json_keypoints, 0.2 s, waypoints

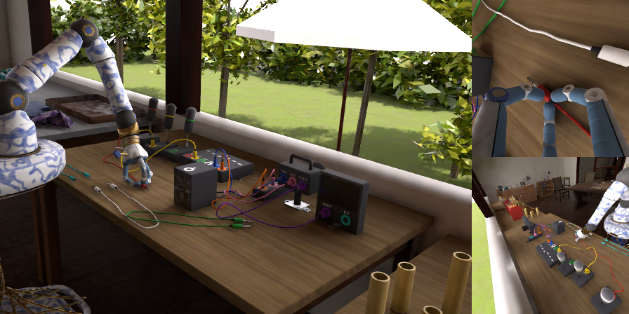R 408 -200 765, -9 -54 -83, 15 82 -55, 13, tips 0 -19 132, 10 4 133, -12 5 132. Base. Camera -423 -1510 1376, 67 68 -31, 72 -69 5
{"arm": {"points": [418.9, -135.2, 865.4, 405.1, -213.8, 774.3, 410.1, -186.8, 756.2], "thumb": [0.0, -18.8, 132.1], "index": [10.1, 4.2, 133.0], "middle": [-12.5, 5.2, 132.3]}, "base": [0.0, 0.0, 0.000]}

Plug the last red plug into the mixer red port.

{"arm": {"points": [419.0, -136.2, 862.3, 405.2, -213.7, 770.5, 409.7, -189.6, 754.2], "thumb": [0.0, -16.4, 131.1], "index": [7.6, 4.2, 130.5], "middle": [-8.4, 5.2, 130.4]}}
